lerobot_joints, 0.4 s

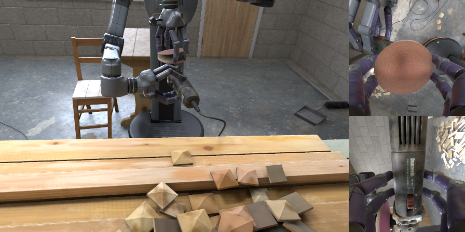R joints 31 13 -13 75 104 -97 103, 639 3 970, -25 96 -10, 1 -10 -99, 58, tips 22 -36 175, 22 42 175, -22 42 175, -22 -37 175. L joints 90 29 -84 99 -94 98 -81, 518 -22 1053, 6 5 -100, -88 -48 -8, 100, tips 23 61 176, 22 -58 177, -22 -59 177, -22 62 177. Torso joints 667. Camera 1504 -103 1420, -82 9 -57, 8 100 4
{"right_j1.pos": 30.9, "right_j2.pos": 12.8, "right_j3.pos": -12.9, "right_j4.pos": 75.3, "right_j5.pos": 103.6, "right_j6.pos": -96.9, "right_j7.pos": 103.4, "right_grip.pos": 39, "right_thumb_x.pos": 22.2, "right_thumb_y.pos": -36.1, "right_thumb_z.pos": 174.6, "right_index_x.pos": 22.1, "right_index_y.pos": 41.5, "right_index_z.pos": 175.2, "right_middle_x.pos": -22.1, "right_middle_y.pos": 41.7, "right_middle_z.pos": 175.3, "right_ring_x.pos": -22.1, "right_ring_y.pos": -36.8, "right_ring_z.pos": 175.1, "left_j1.pos": 89.6, "left_j2.pos": 28.5, "left_j3.pos": -83.7, "left_j4.pos": 99.3, "left_j5.pos": -93.8, "left_j6.pos": 97.7, "left_j7.pos": -81.1, "left_grip.pos": 66, "left_thumb_x.pos": 23.1, "left_thumb_y.pos": 60.7, "left_thumb_z.pos": 176.4, "left_index_x.pos": 22.1, "left_index_y.pos": -58.5, "left_index_z.pos": 176.9, "left_middle_x.pos": -22.1, "left_middle_y.pos": -58.9, "left_middle_z.pos": 176.8, "left_ring_x.pos": -22.1, "left_ring_y.pos": 62.2, "left_ring_z.pos": 176.5, "t1.pos": 666.6}

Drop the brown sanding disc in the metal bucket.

{"right_j1.pos": 31.0, "right_j2.pos": 13.0, "right_j3.pos": -13.0, "right_j4.pos": 75.7, "right_j5.pos": 104.0, "right_j6.pos": -97.1, "right_j7.pos": 104.3, "right_grip.pos": 29, "right_thumb_x.pos": 22.1, "right_thumb_y.pos": -13.8, "right_thumb_z.pos": 167.1, "right_index_x.pos": 22.1, "right_index_y.pos": 1.4, "right_index_z.pos": 162.2, "right_middle_x.pos": -22.1, "right_middle_y.pos": 0.9, "right_middle_z.pos": 162.2, "right_ring_x.pos": -22.1, "right_ring_y.pos": -1.1, "right_ring_z.pos": 162.4, "left_j1.pos": 90.9, "left_j2.pos": 28.1, "left_j3.pos": -84.4, "left_j4.pos": 101.4, "left_j5.pos": -96.3, "left_j6.pos": 98.0, "left_j7.pos": -78.9, "left_grip.pos": 55, "left_thumb_x.pos": 22.2, "left_thumb_y.pos": 35.8, "left_thumb_z.pos": 174.4, "left_index_x.pos": 23.1, "left_index_y.pos": -26.4, "left_index_z.pos": 172.7, "left_middle_x.pos": -21.1, "left_middle_y.pos": -25.3, "left_middle_z.pos": 172.4, "left_ring_x.pos": -21.1, "left_ring_y.pos": 23.7, "left_ring_z.pos": 171.9, "t1.pos": 667.2}
